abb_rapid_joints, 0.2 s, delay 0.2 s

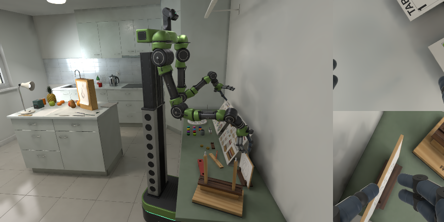R joints 8 13 85 21 -60 114, 650 -301 1018, 26 -30 -92, -71 -70 3, 24, tips 0 -21 146, 12 20 146, -12 20 146. L joints 25 -8 138 0 -103 -51, 493 334 1213, 85 -16 -51, -38 48 -79, 126, tips 0 75 145, 12 -74 147, -12 -74 147. Torso joints 829. Base. Camera 583 -1400 1618, -36 88 -32, 93 37 -3
T_ROB_R: MoveAbsJ [7.9,13.0,85.3,21.2,-59.7,114.2], vmax, fine, tool0;
T_ROB_R: g_MoveTo 23.6;
T_ROB_R: Set_thumb [0.0,-21.0,145.6];
T_ROB_R: Set_index [11.5,19.7,146.4];
T_ROB_R: Set_middle [-11.5,19.7,146.3];
T_ROB_L: MoveAbsJ [24.7,-8.1,137.5,-0.1,-102.8,-50.9], vmax, fine, tool0;
T_ROB_L: g_MoveTo 126.1;
T_ROB_L: Set_thumb [0.0,75.2,145.4];
T_ROB_L: Set_index [11.5,-74.1,146.5];
T_ROB_L: Set_middle [-11.5,-74.1,146.5];
Set_torso [829.1];
Set_base [0.0,0.0,0.0];

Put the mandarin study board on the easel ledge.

T_ROB_R: MoveAbsJ [4.9,14.7,82.5,10.2,-49.6,145.6], vmax, fine, tool0;
T_ROB_R: g_MoveTo 24.2;
T_ROB_R: Set_thumb [0.0,-21.3,145.6];
T_ROB_R: Set_index [11.5,19.8,146.2];
T_ROB_R: Set_middle [-11.5,20.2,146.2];
Set_base [0.0,0.1,0.0];
